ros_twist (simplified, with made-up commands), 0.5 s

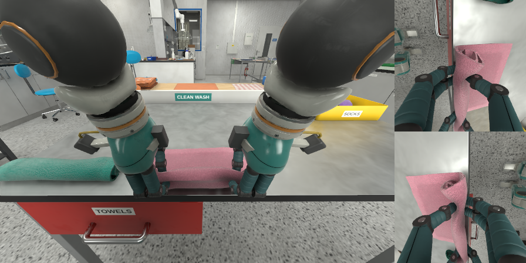R 391 -82 847, 27 10 -96, -96 0 -27, 9, tips 0 -14 145, 12 13 147, -12 12 146. L 390 73 847, 25 -10 -96, 97 0 25, 10, tips 0 15 144, 12 -12 146, -12 -11 146. Base. Head 0 30. Camera 198 0 1064, 87 0 -50, 0 -100 0

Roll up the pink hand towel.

right_twist: {linear: {x: 0.025, y: 0.000, z: 0.009}, angular: {x: 0.01, y: 0.68, z: -0.04}}
right_gripper: {position: 0.000}
right_thumb: {thumb_x: 0.000, thumb_y: 0.000, thumb_z: 0.000}
right_index: {index_x: 0.000, index_y: 0.000, index_z: 0.000}
right_middle: {middle_x: 0.000, middle_y: 0.000, middle_z: 0.000}
left_twist: {linear: {x: 0.027, y: -0.002, z: 0.009}, angular: {x: -0.02, y: 0.67, z: 0.03}}
left_gripper: {position: 0.000}
left_thumb: {thumb_x: 0.000, thumb_y: 0.000, thumb_z: 0.000}
left_index: {index_x: 0.000, index_y: 0.000, index_z: 0.000}
left_middle: {middle_x: 0.000, middle_y: 0.000, middle_z: 0.000}
cmd_vel: {linear: {x: 0.000, y: 0.000}, angular: {z: 0.000}}
head: {pan: 0.00, tilt: 0.00}
